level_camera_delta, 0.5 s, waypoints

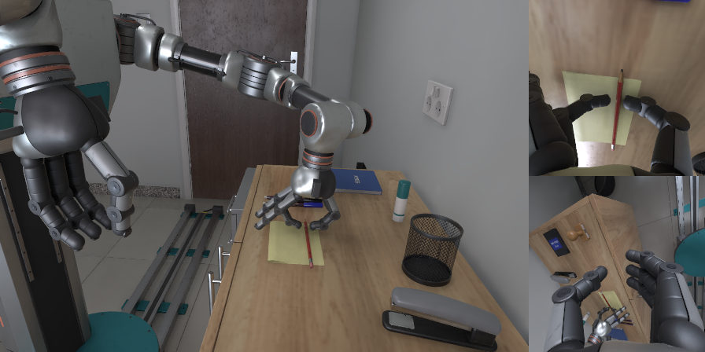R -171 196 332, 28 95 -11, -89 30 35, 26, tips 0 -23 145, 23 21 147, 0 21 147, -23 21 147. L 94 391 653, -9 100 1, 100 9 -3, 16, tips 0 18 129, 23 -101 130, 0 -16 131, -23 -100 132. Base. Camera 397, 1 38 92, 100 -2 0

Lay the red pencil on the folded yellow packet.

R500500500500500500501t500500500i500500500m500500500r500500500 L500485500500500500511t500508501i500500500m500492500r500497497 B500500500
